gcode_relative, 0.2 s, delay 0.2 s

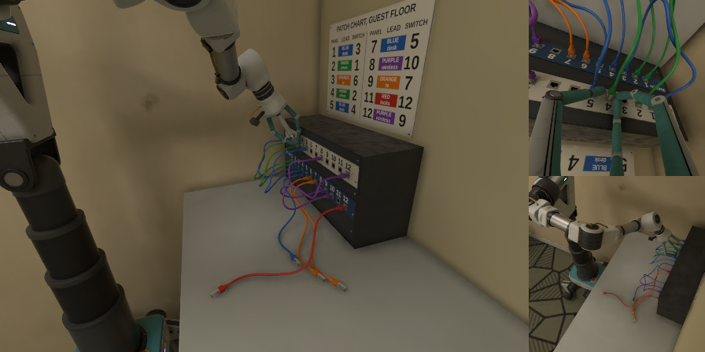R 711 90 1019, 53 16 -83, 8 97 24, 16, tips 0 -30 198, 6 3 199, -6 3 200. Base. Camera 395 -685 1262, 22 89 -40, 96 -27 -6

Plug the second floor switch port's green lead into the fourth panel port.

G91 G1 X-1.3 Y1.5 Z0.0 A-3.3 B1.5 C3.3 S17.3
M100 (thumb) 0.0 -0.1 1.1
